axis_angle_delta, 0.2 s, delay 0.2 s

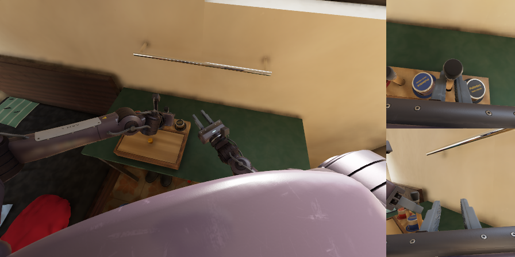R 486 -150 184, 95 30 9, 30 -95 0, 34. L 559 -17 141, 63 -32 -71, -45 -89 0, 13. Base. Camera 119 -19 724, 49 -14 -86, -27 -96 0

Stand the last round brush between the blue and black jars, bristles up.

right position: 0.0 0.0 0.0
left position: -0.1 0.0 -2.2; rotation: -0.56 -0.83 -0.08 0.2; gripper: 0.0
base: 0.0 0.0 0.0
